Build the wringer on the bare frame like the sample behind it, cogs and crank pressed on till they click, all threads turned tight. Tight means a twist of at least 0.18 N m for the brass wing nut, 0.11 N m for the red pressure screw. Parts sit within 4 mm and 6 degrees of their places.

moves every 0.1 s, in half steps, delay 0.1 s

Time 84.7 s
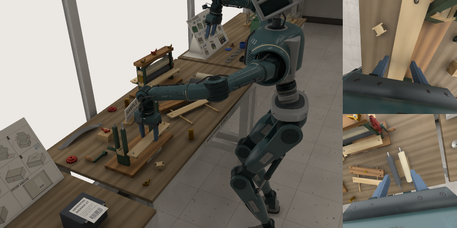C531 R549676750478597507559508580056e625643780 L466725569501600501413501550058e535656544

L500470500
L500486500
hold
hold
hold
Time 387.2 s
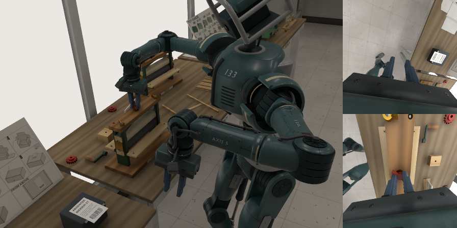C531 R453691577499600501414499551016e490643642 L492677430484599497410487543028e567626397

R502500502500610500500
R504500503500600498500
R504500501500562498500
hold
hold
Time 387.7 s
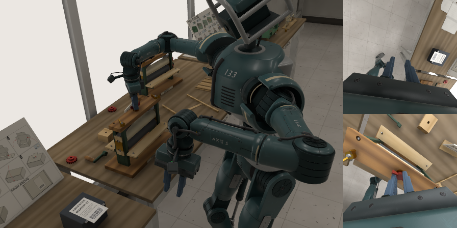C531 R453691578499600501477499597016e490644642 L492677430484599497410487543028e567626397

R504500501500500500500
hold
hold
R504500501500544498500
R504500501500590498500e500498500
R502500500500608498500
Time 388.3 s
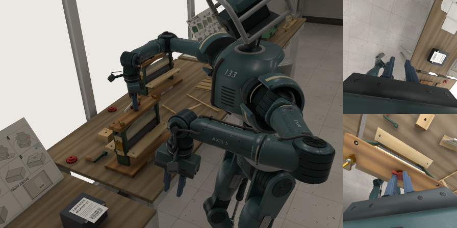C531 R453691578499600501500499600016e490644642 L492677430484599497410487543028e567626397

R502500500500610498500
R502500500500608500500
R502500500498608500500
R502500500498610500500e504498503
R502500500500610500500
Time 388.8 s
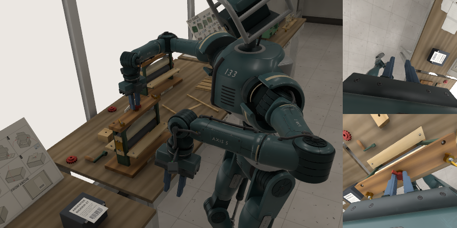C531 R453691578499600500586501552016e490644642 L492677430484599497410487543028e567625397

R502500500500610500500
R502500500500602500500
R502500500500562500500
R502500500500522500540
R502500500500504500540
